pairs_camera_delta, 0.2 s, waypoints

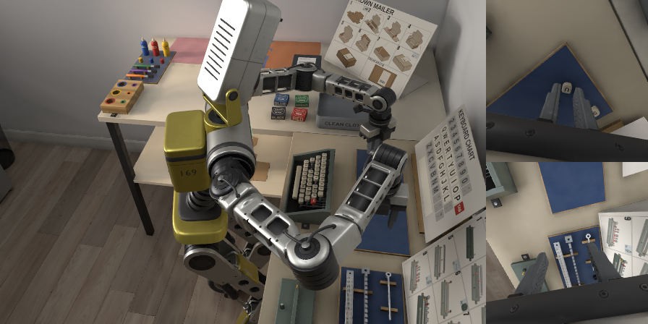R 329 147 1077, 7 72 69, 98 9 -19, 60. L 443 -41 1474, 7 72 69, 88 -37 30, 20. Base. Camera 1051, -7 -72 -69

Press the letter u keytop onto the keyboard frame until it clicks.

R: position x=+0 y=+0 z=+0 | L: position x=+0 y=+0 z=+0 rotation rx=-0.2 ry=+0.0 rz=-0.2 | base forward=+0 left=+0 turn_left=+0.0
